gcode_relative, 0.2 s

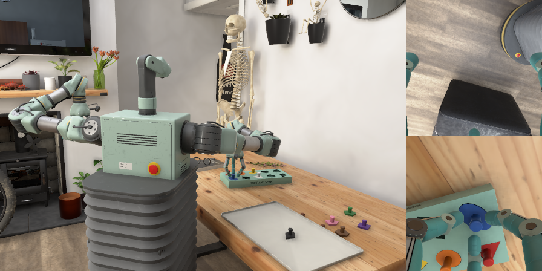R 559 -235 71, 0 0 -100, 28 96 0, 32, tips 0 -24 146, 21 12 146, -20 12 146. L 277 459 286, 0 0 -100, 0 -100 0, 142, tips 0 82 147, 71 -41 147, -71 -41 147. Base. Camera -1037 -480 609, 95 25 -21, 25 -97 2

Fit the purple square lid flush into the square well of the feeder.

T1 G91 G1 X-11.7 Y-22.7 Z20.4 A0.0 B0.0 C0.0 S31.8
